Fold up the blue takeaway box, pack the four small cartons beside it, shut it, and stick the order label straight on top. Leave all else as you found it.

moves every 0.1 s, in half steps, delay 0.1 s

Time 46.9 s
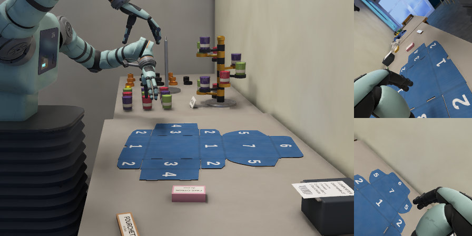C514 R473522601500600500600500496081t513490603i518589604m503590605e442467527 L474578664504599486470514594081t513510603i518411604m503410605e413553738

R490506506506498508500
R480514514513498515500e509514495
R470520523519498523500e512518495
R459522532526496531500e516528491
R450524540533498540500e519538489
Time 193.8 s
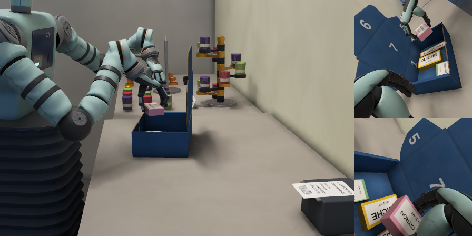C514 R479575609504599487594500534045t513510604i518568605m504568605e429573551 L479572671500600499445500584056t512495605i517427605m504427605e419557737

R506500513500506500500
R514502532500514500500e522482523
R529508559500526500500e545458535
R541512577500536500500e559438552
R546514586502538499500e561426566
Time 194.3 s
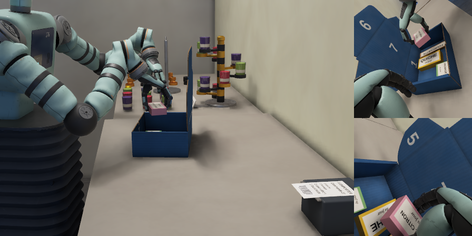C514 R483577616503599486597501523045t513510604i518568605m504568605e434568556 L479571671500600500445500584056t512495605i517427605m504427605e419556737

R547512584500536497500e544430578
R534508563500530497500e522450573
R519502541503520497500
R508498519
R500498503502502499500
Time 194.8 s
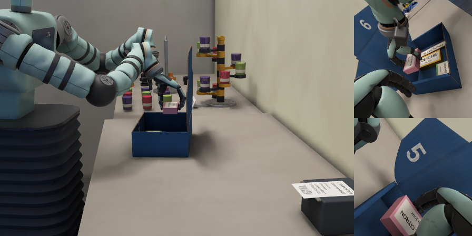C514 R494580635499599486600500493045t513510604i518568605m504568605e444554574 L479572671500600499445500584056t512495605i517427605m504427605e419556737

hold
hold
hold
hold
R497494500
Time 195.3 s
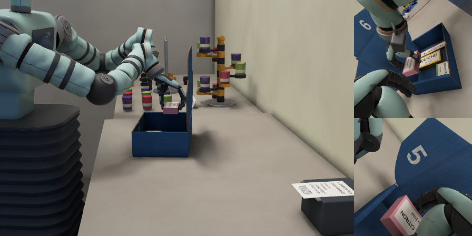C514 R494581636499599486600500492045t513510604i518568605m504568605e444553575 L479572671500600499445500584056t512495605i517427605m504427605e419556737

hold
hold
hold
R500506500500498500500 L501494504500508500500t500496500i500505500m500506500
R501518502500496500500 L506492510503516500500t500490500i500511500m500511500
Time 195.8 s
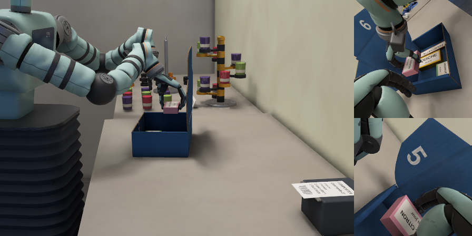C514 R494581636499599486600500493045t513510604i518568605m504568605e444553575 L479571671500600499446500584055t512495605i517427605m504427605e419556737

R503536500500494500500 L513490518503524500500t500489500i500512500m500512500
R503552500 L516490523504534502500t500490500i500511500
R500562500 L519488526506538500500t500492500i500505500m500506500
R499564498 L520486527506538500500t500496500i500503500
R497554497 L520486527506538500500t500499500m500501500e534482490
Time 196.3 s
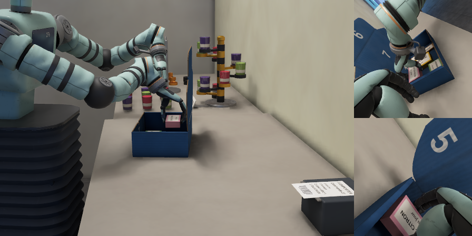C514 R495595637499599486600500495045t513510604i518568605m504568605e442556575 L484569677499600503472497596029t513482605i517441605m504440606e424552737

R496542498e497506500 L518486524506536500500t501495499i500505499m500503499e532484489
R496528498 L513488518506528500500t500498500i500501500m500501500
R497514497 L509490514503520500500
R496504498 L502494506502510499500
R497498500 L498496501
